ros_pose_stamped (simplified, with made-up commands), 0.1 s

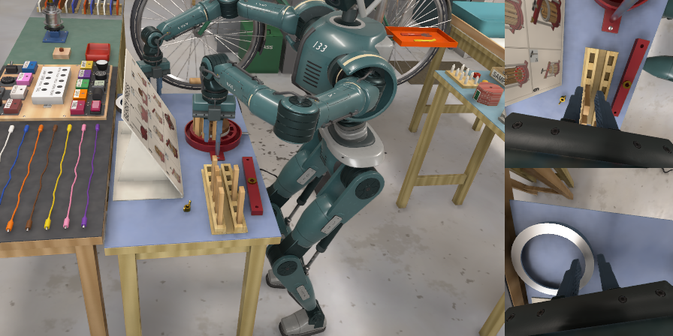R 564 -340 45, 0 0 -100, -95 -32 0, 28. L 421 150 164, 0 -1 -100, -100 10 0, 21. Base. Camera 598 1235 872, -22 -78 -59, -98 20 9
right_pose: {position: {x: 0.5637, y: -0.3403, z: 0.0449}, orientation: {x: 0.813, y: -0.582, z: 0.000, w: 0.002}}
right_gripper: {position: 0.0280}
left_pose: {position: {x: 0.4213, y: 0.1496, z: 0.1643}, orientation: {x: 0.671, y: -0.741, z: 0.003, w: 0.003}}
left_gripper: {position: 0.0208}
base: {forward: 0.0000, left: 0.0000, turn_left: 0.000}

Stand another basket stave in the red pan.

right_pose: {position: {x: 0.5637, y: -0.3405, z: 0.0448}, orientation: {x: 0.813, y: -0.582, z: 0.001, w: 0.002}}
left_pose: {position: {x: 0.4202, y: 0.1875, z: 0.1573}, orientation: {x: 0.693, y: -0.721, z: -0.001, w: 0.002}}
base: {forward: -0.0001, left: -0.0001, turn_left: 0.000}
